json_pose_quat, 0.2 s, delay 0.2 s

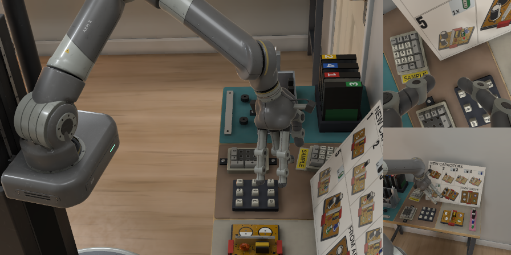R 615 187 133, 32 8 -94, -21 -97 -15, 34, tips 0 -30 176, 30 124 157, 0 27 178, -30 125 157. Camera 812 -1008 1180, -28 73 -63, 95 30 -7
{"arm": {"position": [0.615, 0.187, 0.133], "rotation": [0.057, -0.979, 0.116, -0.156], "gripper": 0.034, "thumb": [0.000, -0.030, 0.176], "index": [0.030, 0.124, 0.157], "middle": [0.000, 0.027, 0.178], "ring": [-0.030, 0.125, 0.157]}}

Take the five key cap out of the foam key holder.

{"arm": {"position": [0.603, 0.158, 0.117], "rotation": [0.052, -0.950, 0.293, -0.090], "gripper": 0.013, "thumb": [0.000, -0.023, 0.175], "index": [0.030, 0.124, 0.156], "middle": [0.000, 0.019, 0.177], "ring": [-0.030, 0.125, 0.158]}}
